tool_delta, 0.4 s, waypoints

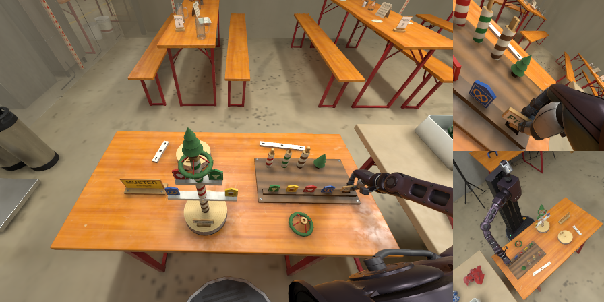R 475 633 358, 0 100 0, 2 0 100, 1, tips 12 32 105, 21 44 106, 5 47 105, -8 35 47, -18 35 42. Base. Head -13 50. Camera 701, 0 76 65, 100 0 0

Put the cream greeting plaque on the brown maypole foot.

R569588418498501519499t503517494i497490496m500493496r500500500l500500500
